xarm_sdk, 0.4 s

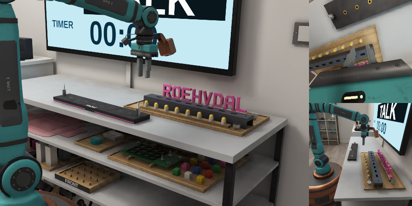R 572 141 154, 0 0 -100, -36 93 0, 31. Base. Camera 14 -1197 416, 40 88 -25, 91 -41 3
arm.set_servo_cartesian([572.5, 140.8, 153.7, -179.9, -0.1, -158.8])
arm.set_gripper_position(243)
base.move(0.0, 0.0, 0.0)

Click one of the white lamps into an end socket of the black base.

arm.set_servo_cartesian([585.7, 144.9, 76.2, -179.8, -0.2, -151.6])
base.move(-0.1, 0.1, 0.0)
